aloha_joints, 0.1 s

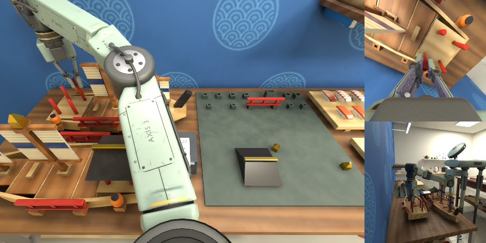R joints -12 109 -88 45 -78 105 29, 762 377 148, 0 -1 -100, -50 87 -1, 9. Torso joints 619. Base. Head 0 46. Camera 237 0 490, 70 0 -72, 0 -100 0
[-0.202, 1.900, -1.535, 0.788, -1.363, 1.836, 0.501, 0.08, 0.619, 0.000, 0.000, 0.000, 0.002, 0.801]

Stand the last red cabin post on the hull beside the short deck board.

[-0.190, 1.886, -1.538, 0.812, -1.366, 1.819, 0.510, 0.00, 0.619, 0.000, 0.000, 0.000, 0.003, 0.801]
